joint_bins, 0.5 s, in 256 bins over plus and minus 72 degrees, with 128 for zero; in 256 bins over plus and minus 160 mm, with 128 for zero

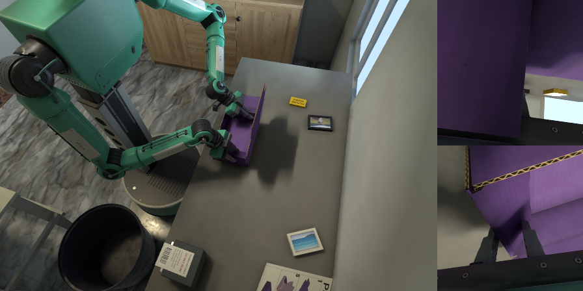R joints 15 6 -38 97 6 -75 34, 571 -4 881, 49 22 -85, -15 98 16, 35. L joints 29 44 -75 108 -12 -68 89, 546 223 861, 76 11 -64, -13 99 0, 2. Torso joints 798. Base. Camera 817 -454 1812, -30 43 -85, 89 45 -9

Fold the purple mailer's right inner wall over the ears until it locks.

128 128 122 123 113 129 130 57 128 128 128 128 128 128 128 0 128 128 128 128
